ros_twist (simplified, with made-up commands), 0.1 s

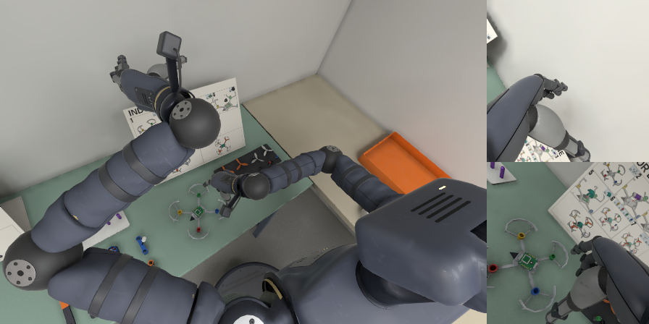R 426 118 99, 2 2 -100, 88 47 2, 72, tips 15 -12 123, 15 106 123, 6 44 74, -9 40 66, -21 39 59. L 560 241 536, 90 -38 -20, -35 -92 18, 96, tips 15 12 123, 21 -106 124, 4 -106 125, -13 -107 122, -28 -104 102. Base. Camera 117 285 845, 45 -34 -83, -39 -91 16

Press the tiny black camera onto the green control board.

right_twist: {linear: {x: -0.002, y: -0.062, z: -0.001}, angular: {x: 0.09, y: 0.00, z: -0.04}}
right_gripper: {position: 0.064}
right_thumb: {thumb_x: 0.000, thumb_y: 0.060, thumb_z: 0.004}
right_index: {index_x: 0.000, index_y: -0.086, index_z: 0.010}
right_middle: {middle_x: 0.000, middle_y: 0.000, middle_z: 0.000}
right_ring: {ring_x: 0.000, ring_y: 0.000, ring_z: 0.000}
right_little: {little_x: 0.000, little_y: 0.000, little_z: 0.000}
left_twist: {linear: {x: 0.000, y: 0.000, z: 0.000}, angular: {x: 0.00, y: 0.00, z: 0.00}}
left_gripper: {position: 0.096}
left_thumb: {thumb_x: 0.000, thumb_y: 0.000, thumb_z: 0.000}
left_index: {index_x: 0.000, index_y: 0.000, index_z: 0.000}
left_middle: {middle_x: 0.000, middle_y: 0.000, middle_z: 0.000}
left_ring: {ring_x: 0.000, ring_y: 0.000, ring_z: 0.000}
left_little: {little_x: 0.000, little_y: 0.000, little_z: 0.000}
cmd_vel: {linear: {x: 0.000, y: 0.000}, angular: {z: 0.00}}
